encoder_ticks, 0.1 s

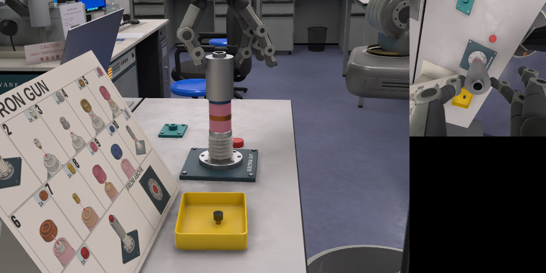R joints -23 34 50 83 -53 90 -164, 389 489 229, 0 0 -100, -85 -52 0, 48, tips 0 -37 176, 30 95 176, 0 34 178, -30 94 177. Torso joints 737. Camera 109 1430 427, 30 -89 -34, -95 -31 -2
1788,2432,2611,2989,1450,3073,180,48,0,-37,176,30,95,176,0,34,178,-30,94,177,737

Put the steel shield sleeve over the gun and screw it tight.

1789,2438,2611,3004,1453,3050,196,33,0,-17,170,30,95,176,0,4,168,-30,94,177,737
